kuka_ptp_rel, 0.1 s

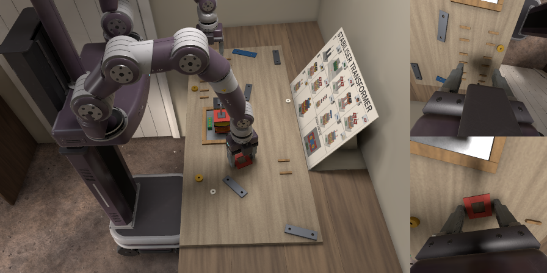R joints -4 45 30 85 -1 20 71, 460 -165 28, 0 0 -100, 92 40 0, 68. L joints 7 3 44 105 1 28 -99, 363 227 170, 0 -1 -100, -100 2 0, 68. Torso joints 813. Base. Camera 428 -837 1007, -8 62 -78, 100 1 -9

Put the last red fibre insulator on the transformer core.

R: PTP_REL {A1 0.09, A2 0.11, A3 -0.12, A4 -0.11, A5 0.44, A6 0.35, A7 -0.50}
